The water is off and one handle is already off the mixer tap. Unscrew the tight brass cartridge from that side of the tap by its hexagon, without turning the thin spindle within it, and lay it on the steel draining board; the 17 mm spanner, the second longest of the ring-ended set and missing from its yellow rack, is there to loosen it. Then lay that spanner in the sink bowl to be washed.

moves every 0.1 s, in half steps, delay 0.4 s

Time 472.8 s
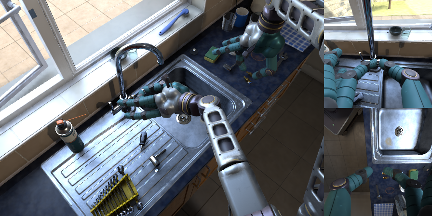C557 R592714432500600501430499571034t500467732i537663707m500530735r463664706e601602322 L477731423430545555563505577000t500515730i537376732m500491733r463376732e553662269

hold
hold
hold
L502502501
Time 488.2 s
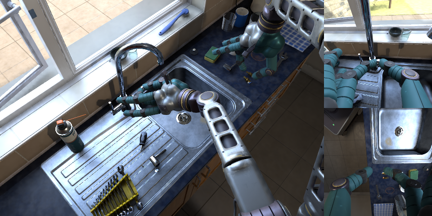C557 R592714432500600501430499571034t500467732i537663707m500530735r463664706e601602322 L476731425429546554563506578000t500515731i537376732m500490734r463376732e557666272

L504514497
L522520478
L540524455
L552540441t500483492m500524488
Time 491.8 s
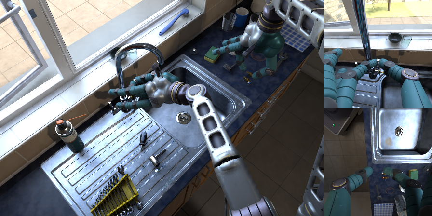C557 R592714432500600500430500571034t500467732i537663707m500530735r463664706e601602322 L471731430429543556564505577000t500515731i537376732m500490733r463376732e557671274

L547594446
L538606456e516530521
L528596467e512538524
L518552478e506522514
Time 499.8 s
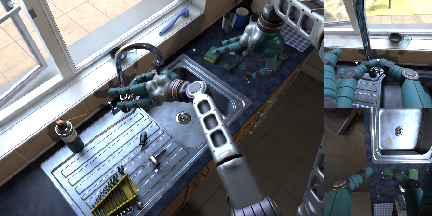C557 R592714432500600500430500571034t500467732i537663707m500530735r463664706e601602322 L470729431429545555563505577000t500514731i537376732m500490734r463376732e558673275

L558550437e532446489
L562568435e536462496
L558584437e530486504
L549596446e523508512
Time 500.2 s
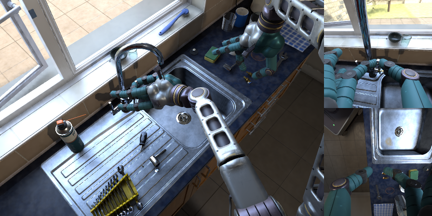C557 R592714432500600500430500571034t500467732i537663707m500530735r463664706e601602322 L475733427429542557564504577000t500515731i537376732m500490734r463376732e561662272

L539606457e516530521
L528600467e508540524
L520558479e504526515
L512508486e504502502
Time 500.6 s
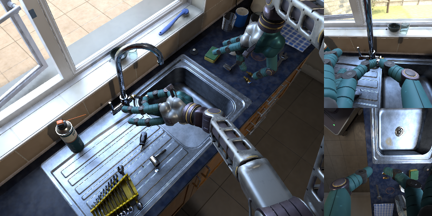C557 R593714432500600500430500571034t500467732i537663707m500530735r463664706e601602322 L485744416429541558565504576000t500515731i537376732m500490733r463376732e567654270

L511478487
L510466489
L497438505
L480416521
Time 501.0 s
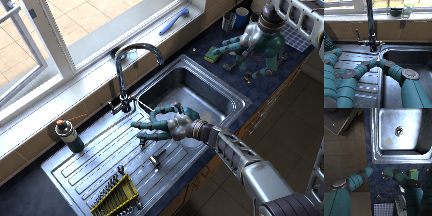C557 R592714432500600500430500571034t500467732i537663707m500530735r463664706e601602322 L492762409429541557564504577000t500515731i537376732m500490734r463376732e570656273

L464402536
L457404546
L451414554
L445426560
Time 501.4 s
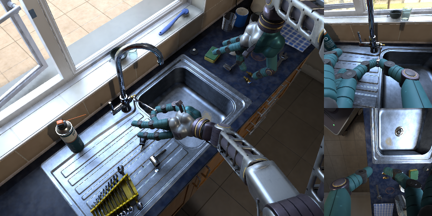C557 R593713432500600500430499571034t500467732i537663707m500530735r463664706e601602322 L492753409429542556564505577000t500515731i537376732m500490734r463376732e570651270

L445444560
L448460554
L458472544
L479482525
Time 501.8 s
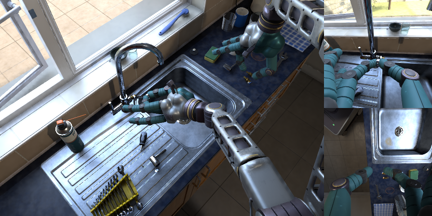C557 R592714432500600500430499571034t500467732i537663707m500530735r463664706e601602322 L482735420429545555563505577000t500514731i537376732m500490734r463376732e563657270

L495490506
hold
hold
L500498500
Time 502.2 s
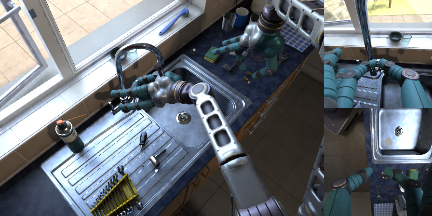C557 R592714432500600501430499571034t500467732i537663707m500530735r463664706e601602322 L472729429430546554563505577000t500514731i537376732m500490734r463376732e559670274

L499504502
L499510502
L500514500
L517520479
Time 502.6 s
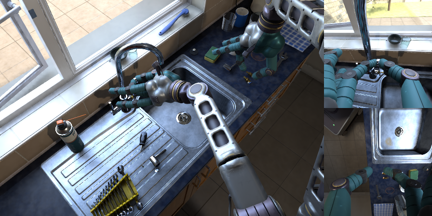C557 R592714432500600500430500571034t500467732i537663707m500530735r463664706e601602322 L471728431429543556564505577000t500514731i537376732m500490734r463376732e559671275

L537524458
L553534444
L561552437e537448489
L562568435e538464496
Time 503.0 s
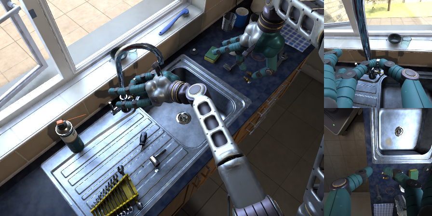C557 R592714432500600500430500571034t500467732i537663707m500530735r463664706e601602322 L471731431429543556564505577000t500514731i537376732m500490734r463376732e559670275

L558584437e531486505
L548596448e524510514
L537606458e516532521
L527596469e511540523
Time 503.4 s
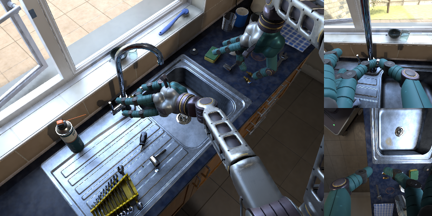C557 R592713432500600500430500571034t500467732i537663707m500530735r463664706e601602322 L479737422429541558565504576000t500514731i537376732m500490734r463376732e564657271

L518552478
L513504484
L512478486
L510464489
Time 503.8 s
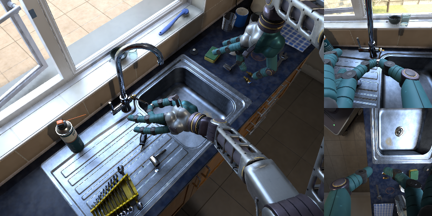C557 R592713432500600500430500571034t500467732i537663707m500530735r463664706e601602322 L491758411429541558564504576000t500514731i537376732m500490733r463376732e572656273

L497434505
L479412523
L465402538
L454406546
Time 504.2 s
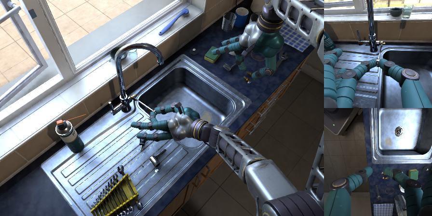C557 R592714432500600500430500571034t500467732i537663707m500530735r463664706e601602322 L493760408429542557564504577000t500514731i537376732m500490734r463376732e572653272

L448416554
L445426560
L446444558
L450460555
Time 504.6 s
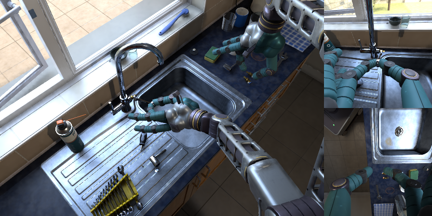C557 R592714432500600500430499571034t500467732i537663707m500530735r463664706e601602322 L488743414429543555563505577000t500514731i537376732m500490734r463376732e568652269

L460474545
L477488524
L491502509
L497508505
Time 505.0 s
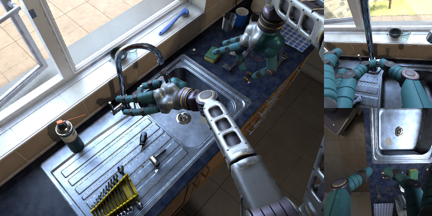C557 R592714432500600501430499571034t500467732i537663707m500530735r463664706e601602322 L476730426430546554563505577000t500514731i537376732m500490734r463376732e560666273

L507516495
L525522472
L544528453
L555542440e533440488
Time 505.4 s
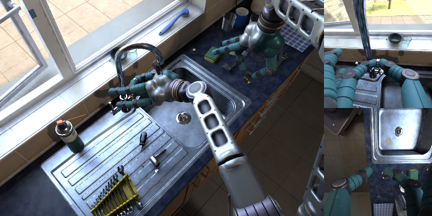C557 R592714432500600500430500571034t500467732i537663707m500530735r463664706e601602322 L471729431430545555563505577000t500514731i537376732m500490734r463376732e559673276

L560558434e539452493
L562576435e538472499
L556590443e531496509
L544600453e522520518
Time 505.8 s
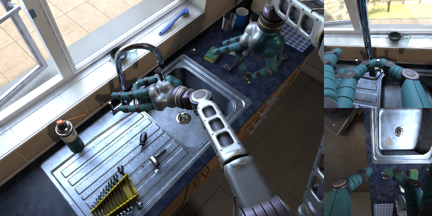C557 R592714432500600500430500571034t500467732i537663707m500530735r463664706e601602322 L476734425429541557564504577000t500514731i537376732m500490734r463376732e564659272

L534608463e514540525
L525582472e508536520
L516532481e504514509
L511488487e502492496
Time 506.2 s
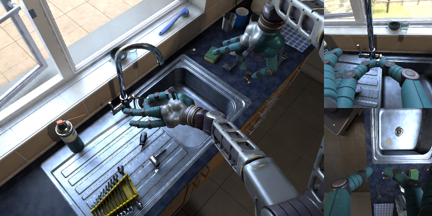C557 R593714432500600500430500571034t500467732i537663707m500530735r463664706e601602322 L487747415430541558565504576000t500514731i537376732m500490733r463376732e571653271

L512476486e501486494
L507454495
L491424513
L471406530
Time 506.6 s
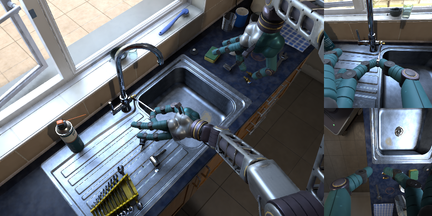C557 R592714432500600500430500571034t500467732i537663707m500530735r463664706e601602322 L492762409429541557564504577000t500514731i537376732m500490734r463376732e574656273

L459402542
L453410550
L446420558
L445434560
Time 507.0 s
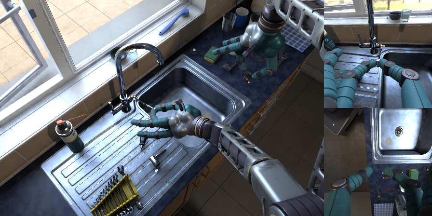C557 R593713432500600500430499571034t500467732i537663707m500530735r463664706e601602322 L491751410429542556564505577000t500514731i537376732m500490734r463376732e572651270

L447452556
L452464552
L469476536
L487488513506502505500
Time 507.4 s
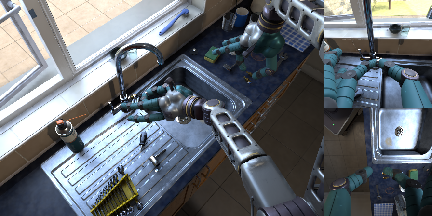C557 R592714432500600500430499571034t500467732i537663707m500530735r463664706e601602322 L482735420429545555563505577000t500514731i537376732m500490734r463376732e566655270

L501492503
hold
hold
L503498499
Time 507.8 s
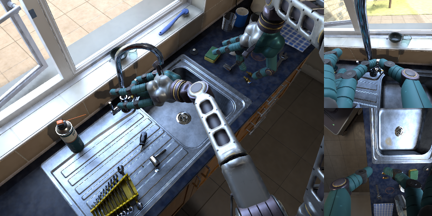C557 R592714432500600500430499571034t500467732i537663707m500530735r463664706e601602322 L471728430430546554563505577000t500514731i537376732m500490734r463376732e560671275

L502502501
L499508502
L497512501
L512518486
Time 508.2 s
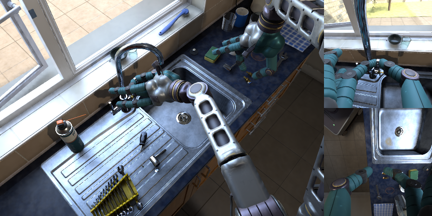C557 R592714432500600500430500571034t500467732i537663707m500530735r463664706e601602322 L471728431429544556563505577000t500514731i537376732m500490734r463376732e560671275

L534522463
L552532446
L557550435e539442488
L560564434e545458496
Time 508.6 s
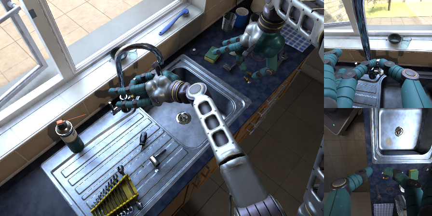C557 R592714432500600500430500571034t500467732i537663707m500530735r463664706e601602322 L470730432429544556563505577000t500514731i537376732m500490734r463376732e560671275

L558580437496498498500e538482504
L549592446e528506512
L539604454e519528521
L529602465e501540521
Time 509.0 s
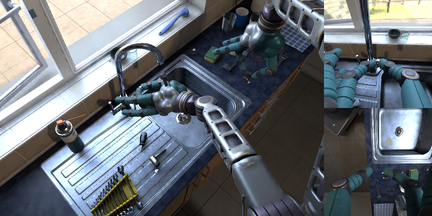C557 R592713432500600500430500571034t500467732i537663707m500530735r463664706e601602322 L479736423429541558564504576000t500514731i537376732m500490734r463376732e566658272

L519562476e490528511
L513512484
L512480486
L511470487
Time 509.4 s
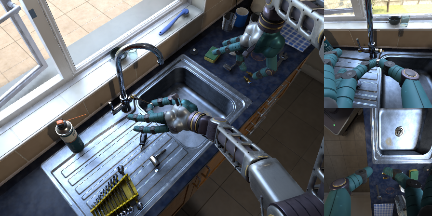C557 R592713432500600500430500571034t500467732i537663707m500530735r463664706e601602322 L491757411429541558565504576000t500514731i537376732m500490733r463376732e574656273

L499440502e480484486
L481416520
L462402535
L457402546
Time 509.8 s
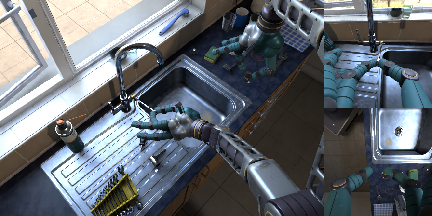C557 R592714432500600500430500571034t500467732i537663707m500530735r463664706e601602322 L493760408429542557564504577000t500514731i537376732m500490734r463376732e574654272

L449412553
L445424560
L444442559
L449458557
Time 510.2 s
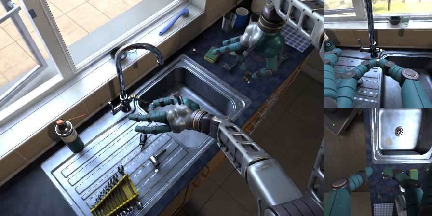C557 R592714432500600500430499571034t500467732i537663707m500530735r463664706e601602322 L488744414429543556563505577000t500514731i537376732m500490734r463376732e568652269

L456470547
L473484527
L490498511
L497506505
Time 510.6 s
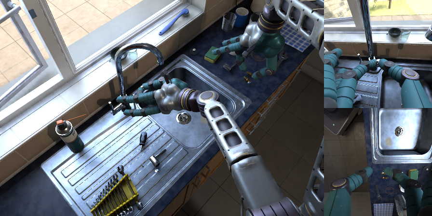C557 R592714432500600501430499571034t500467732i537663707m500530735r463664706e601602322 L476730426430546554563505577000t500514731i537376732m500490734r463376732e560665273

L503514499
L521520477
L540528455
L554540442
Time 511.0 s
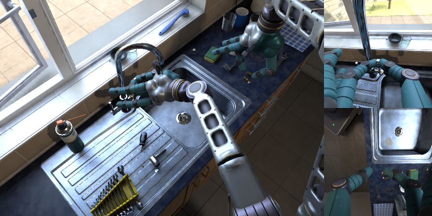C557 R592714432500600500430499571034t500467732i537663707m500530735r463664706e601602322 L471729431430545555563505577000t500514731i537376732m500490734r463376732e559672275

L559556436e536450491
L562574435e538468499
L556588441e532492507
L546600449e523516516
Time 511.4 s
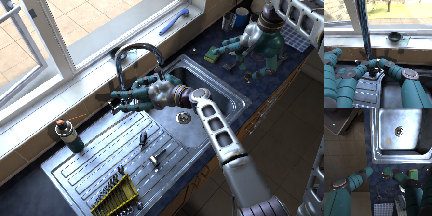C557 R592714432500600500430500571034t500467732i537663707m500530735r463664706e601602322 L476733426429541557564504577000t500514731i537376732m500490734r463376732e563660272

L536610460e515536523
L526592471e509538522
L516542481496498498500
L511494487
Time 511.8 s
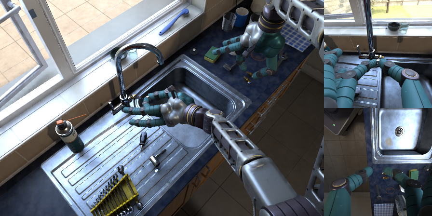C557 R593713432500600500430500571034t500467732i537663707m500530735r463664706e601602322 L488748414429541558565504576000t500514731i537376732m500490733r463376732e571654271

L511478487
L508460493
L493430510496498498500
L475408528
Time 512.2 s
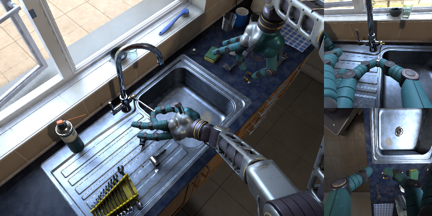C557 R592714432500600500430500571034t500467732i537663707m500530735r463664706e601602322 L492762409429541557564504577000t500514731i537376732m500490733r463376732e573657274

L462402539
L454406546
L445416555
L445430560
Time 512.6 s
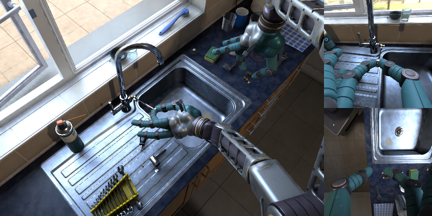C557 R593713432500600500430499571034t500467732i537663707m500530735r463664706e601602322 L492752410429542556564505577000t500514731i537376732m500490734r463376732e572651270

L446450558
L450462555
L462474539
L483484516506504505500
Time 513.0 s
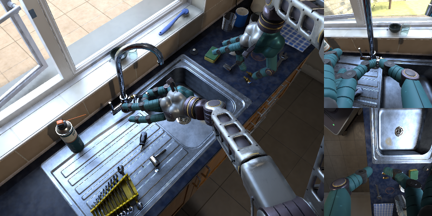C557 R592714432500600500430499571034t500467732i537663707m500530735r463664706e601602322 L481734421429545554563506578000t500514730i537376732m500490734r463376732e564658271

hold
L504494497
L503496499t500485493m500525487
L500498500505500503500
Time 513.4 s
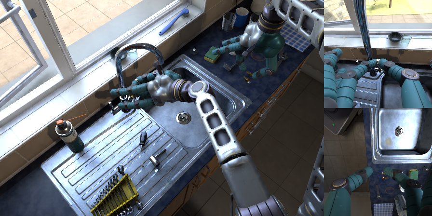C557 R592714432500600500430499571034t500467732i537663707m500530735r463664706e601602322 L471728431430546554563505578000t500514731i537376732m500490734r463376732e559672275

L500502500504500502500
L499508502
L498512504
L512518490
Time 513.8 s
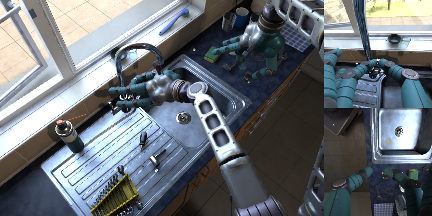C557 R592714432500600500430500571034t500467732i537663707m500530735r463664706e601602322 L471728431429544556564505577000t500514731i537376732m500490734r463376732e560671275

L530522466
L547522447
L556540437e538440488
L561554432e541456494
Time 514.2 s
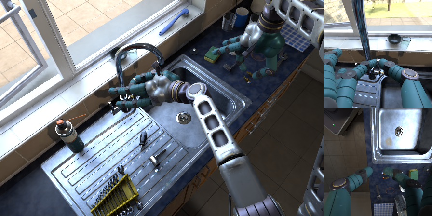C557 R592714432500600500430500571034t500467732i537663707m500530735r463664706e601602322 L471731432429544556564505577000t500514731i537376732m500490734r463376732e560672276

L559572436e537478503
L551584443e529500510
L543594454e522522518
L532602462e515538523
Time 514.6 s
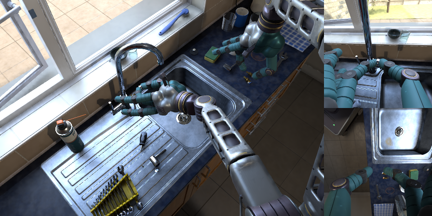C557 R592713432500600500430500571034t500467732i537663707m500530735r463664706e601602322 L478737424430541558565504576000t500514731i537376732m500490734r463376732e565659272

L523566471
L516514481
L514480485
L515470483
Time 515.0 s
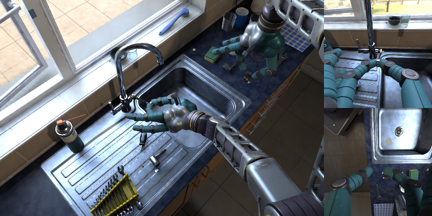C557 R592714432500600500430500571034t500467732i537663707m500530735r463664706e601602322 L490754413430541558565504576000t500515731i537376732m500490733r463376732e573655272

L504442496
L485416517
L467404535
L458404544
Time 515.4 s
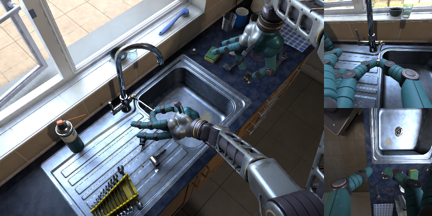C557 R592714432500600500430500571034t500467732i537663707m500530735r463664706e601602322 L493761409429542557564504577000t500515731i537376732m500490734r463376732e575654273

L449410553
L445418560
L444436559
L447456556
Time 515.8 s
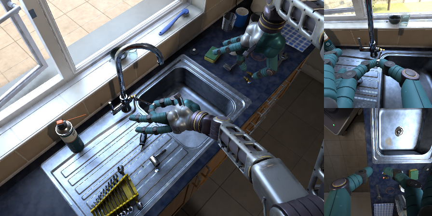C557 R593714432500600500430499571034t500467732i537663707m500530735r463664706e601602322 L490747412429543556564505577000t500515731i537376732m500490733r463376732e573651270

L453468550
L470482532
L487496513
L496504507
